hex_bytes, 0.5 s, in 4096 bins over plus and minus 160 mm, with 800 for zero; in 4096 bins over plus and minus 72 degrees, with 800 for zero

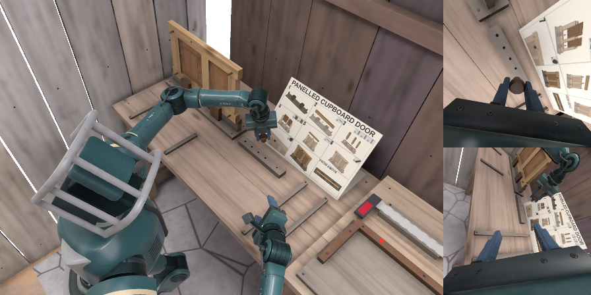R 136 945 577, -3 46 89, 45 -79 42, 67. L 166 1012 939, 18 98 9, 98 -18 -2, 30. Base. Camera 1170, 1 75 66, 100 -1 0

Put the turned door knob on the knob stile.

800800800800800800643B8C43B40A6828DC696CFF800800800
